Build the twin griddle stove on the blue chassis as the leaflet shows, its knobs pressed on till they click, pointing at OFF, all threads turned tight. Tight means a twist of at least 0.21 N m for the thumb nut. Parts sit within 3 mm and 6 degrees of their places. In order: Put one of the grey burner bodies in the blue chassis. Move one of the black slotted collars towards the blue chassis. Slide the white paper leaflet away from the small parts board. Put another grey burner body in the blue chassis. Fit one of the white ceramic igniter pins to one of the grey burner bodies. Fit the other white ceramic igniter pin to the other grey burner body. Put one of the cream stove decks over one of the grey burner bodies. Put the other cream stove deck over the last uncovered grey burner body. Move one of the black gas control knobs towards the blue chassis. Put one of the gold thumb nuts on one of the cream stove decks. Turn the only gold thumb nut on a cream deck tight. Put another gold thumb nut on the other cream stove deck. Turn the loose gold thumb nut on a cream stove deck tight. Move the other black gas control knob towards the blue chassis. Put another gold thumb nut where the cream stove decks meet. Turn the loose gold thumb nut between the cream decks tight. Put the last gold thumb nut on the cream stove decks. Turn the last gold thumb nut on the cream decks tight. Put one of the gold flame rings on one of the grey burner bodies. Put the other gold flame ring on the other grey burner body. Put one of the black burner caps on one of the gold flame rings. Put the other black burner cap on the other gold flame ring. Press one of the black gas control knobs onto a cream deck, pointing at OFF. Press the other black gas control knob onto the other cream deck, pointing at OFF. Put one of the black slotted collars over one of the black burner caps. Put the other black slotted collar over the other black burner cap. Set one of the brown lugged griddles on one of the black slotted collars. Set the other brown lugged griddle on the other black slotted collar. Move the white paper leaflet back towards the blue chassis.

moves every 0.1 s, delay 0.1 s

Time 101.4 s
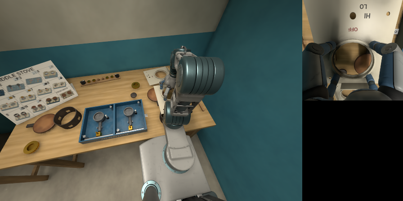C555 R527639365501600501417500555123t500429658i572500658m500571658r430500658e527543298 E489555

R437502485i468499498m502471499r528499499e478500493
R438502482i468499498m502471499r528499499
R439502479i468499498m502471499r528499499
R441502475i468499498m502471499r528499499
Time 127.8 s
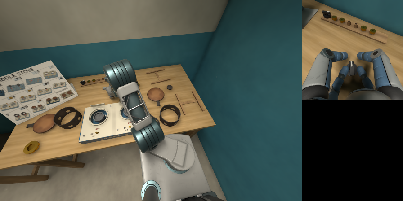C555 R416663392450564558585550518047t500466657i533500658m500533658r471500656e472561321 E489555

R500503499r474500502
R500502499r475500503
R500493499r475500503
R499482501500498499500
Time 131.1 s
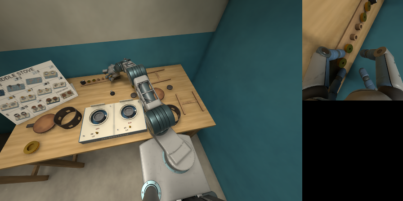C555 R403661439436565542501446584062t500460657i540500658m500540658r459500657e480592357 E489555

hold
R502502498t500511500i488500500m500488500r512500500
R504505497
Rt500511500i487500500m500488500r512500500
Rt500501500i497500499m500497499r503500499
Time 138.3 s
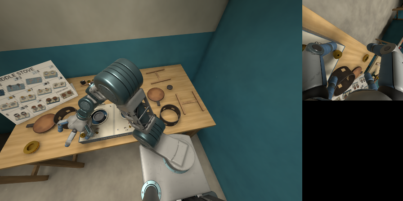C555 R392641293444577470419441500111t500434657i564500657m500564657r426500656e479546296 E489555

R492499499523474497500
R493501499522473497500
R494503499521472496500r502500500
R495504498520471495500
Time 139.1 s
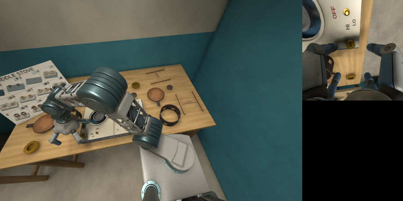C555 R388644292473595485450473418111t500435657i564500657m500564657r435500657e470549292 E489555

R498507499513468492500
R498508499511468491500
R498509499510467490500
R498513499508471491500
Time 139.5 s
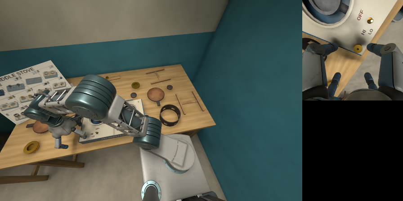C555 R388647292490599494491493401111t500435657i564500657m500564657r435500657e461553289 E489555

R498518499506478493500
R494517495504486495500
R484509485
R477502481
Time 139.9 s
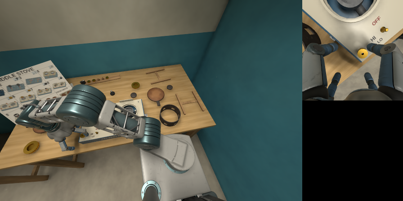C555 R386654291501600500520500402111t500435657i564500657m500564657r435500657e453559286 E489555

R476500487500500501500
R478500499i491500501
R482499513i486500501
R492499525i485500501
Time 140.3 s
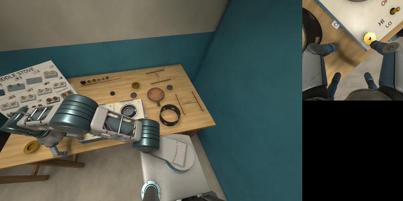C555 R378654286501600500520500402111t500435657i570500657m500564657r435500657e446565283 E489555

R504500532i491500500
R514500526
R520500515i504500500
R519500501i507500501
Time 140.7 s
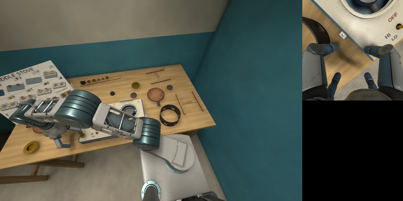C555 R381654296501600500520500402111t500435657i555500657m500564657r435500657e448564288 E489555

R515500489i509500501
R506499480i509500500e504492487
R496499472i506500500
R487500475
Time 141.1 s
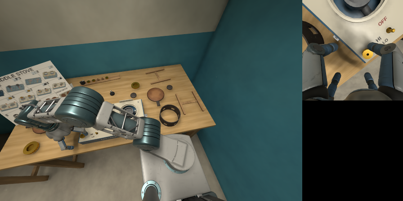C555 R384654291501600500521500402111t500435657i569500657m500564657r435500657e450561286 E489555

R480500485i494500500
R480500500i489500501
R483499513i485500501
R491499525i484500501
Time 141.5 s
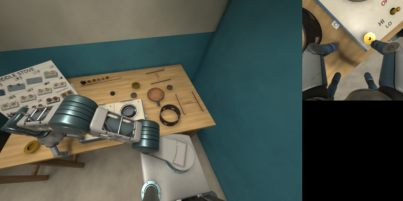C555 R378654286501600500520500402111t500435657i572500657m500564657r435500657e446565283 E489555

R503500533i490500500
R514500527
R520500515i504500500
R519500501i507500500
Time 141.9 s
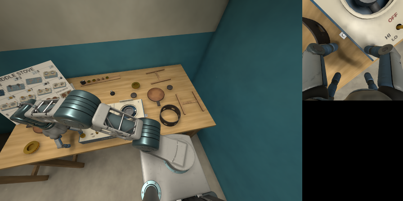C555 R380654296501600500520500402111t500435657i555500657m500564657r435500657e446565287 E489555

R514500488i508500500
R508499484i508500500
R503499488i505500500
hold
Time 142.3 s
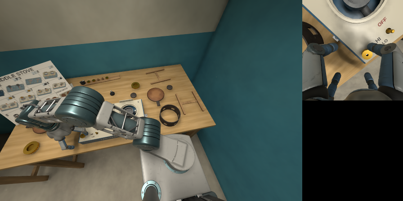C555 R385654292500600500521500402111t500435657i567500657m500564657r435500657e451561286 E489555

R499500498
hold
R499500498i496500501
R494500491
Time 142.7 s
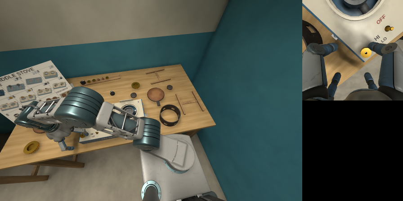C555 R385654292501600500520500402111t500435657i569500657m500564657r435500657e451561286 E489555

R489499483i494500501
R483500483i492500500
R479500491i487500501
R481500506i483500501
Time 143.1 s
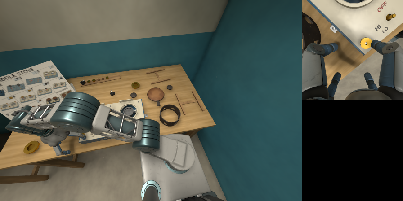C555 R379654286501600500520500402111t500435657i574500657m500564657r435500657e446564283 E489555

R487500519i482500501
R499500528i489500500
R509500527i496500499
R516500518i502500500
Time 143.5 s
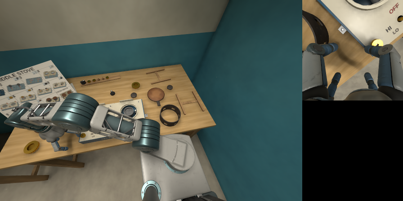C555 R378654294501600500519500402111t500435657i555500657m500564657r435500657e446566287 E489555

R519500506i505500500
R516500494i507500500
R511500484i509500500
R502500475i510500500
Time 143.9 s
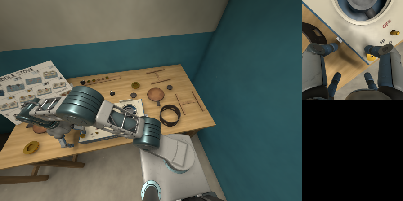C555 R384654294500600500520500402111t500435657i562500657m500564657r435500657e450561287 E489555

R492499471i505500500
R482500478
R479500490i491500501
R481500505i487500501
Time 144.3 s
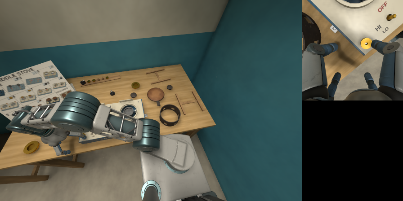C555 R380654286501600500520500402111t500435657i578500656m500564657r435500657e446564283 E489555

R486499518i483500501
R496500529i484500501
R508501534i492500500
R517500522
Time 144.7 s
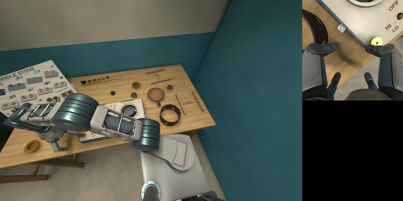C555 R378654294501600500519500402111t500435657i555500657m500564657r435500657e446566287 E489555

R520499508i505500500
R516499493i506500500
R510500484i508500500
R501500476i507500500
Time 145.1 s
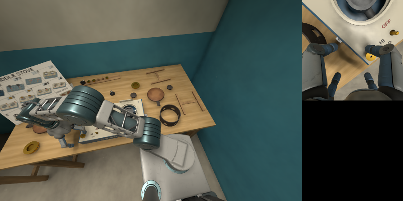C555 R384654294500600500520500402111t500435657i563500657m500564657r435500657e450561287 E489555

R491500472i503500500
R482500479i497500501
R478500490i491500501
R480499505i487500502
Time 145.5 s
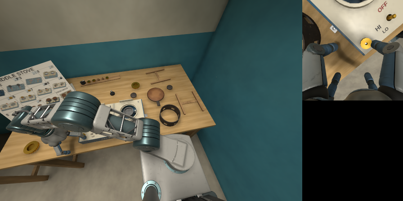C555 R381654286501600500520500402111t500435657i577500656m500564657r435500657e448563284 E489555

R486499519i483500501
R497500529i486500501
R508501532i493500500e505496513
R517500521i501500500
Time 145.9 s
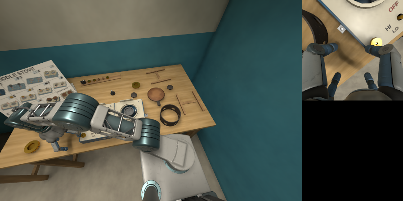C555 R378654294501600500519500402111t500435657i555500658m500564657r435500657e446566286 E489555

R519498510i505500500
R514492508i506500500
R509487511i508500500
R504490509
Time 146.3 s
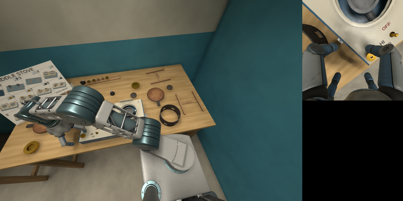C555 R384651299500600500520500402111t500435657i561500658m500564657r435500657e451561289 E489555

R502496504i504500500
hold
hold
hold
R513503494500502500500t500512500i488500500m500487500r512500500
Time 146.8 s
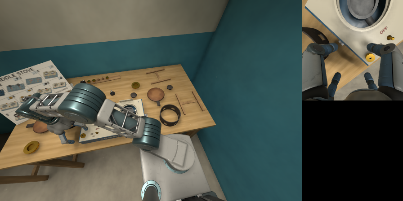C555 R384650300500600500520500402111t500435657i564500658m500564657r435500657e451561289 E489555

R526506488500504500500
R531507485t500512500i488500500m500488500r512500500
R527508488500503500500t500512500i488500500m500488500r512500500
R516506493t500512500i488500500m500488500r512500500
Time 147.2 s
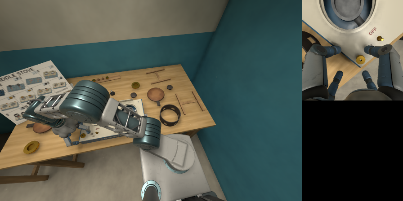C555 R392653296500600500517500401088t500447657i553500658m500553657r446500657e456556288 E489555

Rt500512500i488500500m500488500r512500500
Rt500512500i487500500m500488500r512500500
Rt500512500i487500500m500488500r512500500
Rt500512500i487500500m500488500r512500500
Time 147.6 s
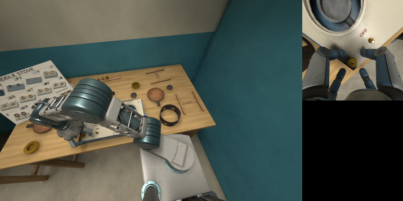C555 R396654294500600500515500401055t500464658i538500658m500538657r462500658e459554287 E489555

Rt500512500i487500500m500488500r512500500
Rt500512500i487500500m500488500r513500500
Rt500510500i488500500m500488500r513500500
Rt500503500i494500500m500495500r506500500
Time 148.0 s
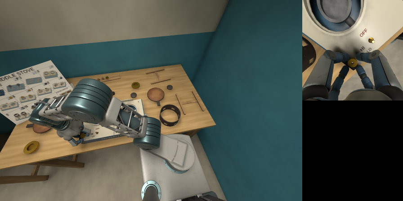C555 R396654294500600500515500401027t500478658i522500658m500524658r476500658e459554287 E489555

Rt500503499i497500498m500498499r502500499
Rt500510495i486500492m500488493r513500493
Rt500517491i476500486m500478487r523500487
Rt500521488i469500481m500471482r529500482
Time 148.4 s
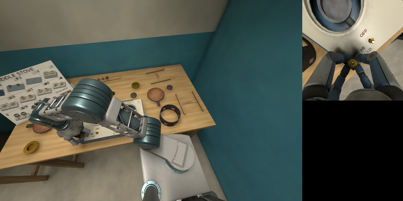C555 R396654294500600500515500401022t500480658i520500658m500521657r479500658e459554287 E489555

R500500500500511500500
R500499499500531500500r529500483
R500499499500547500500
R500499499500552500500m500471483
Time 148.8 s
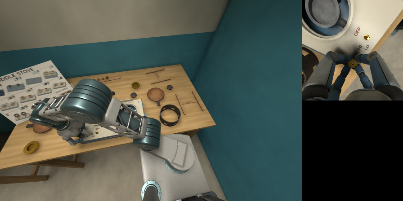C555 R397654294501600500486500401022t500481657i520500657m500521657r479500657e459554287 E489555

R500499499501552500500
R500499500501552500500
R499499500500553500500
R499499500500553500500e498499491
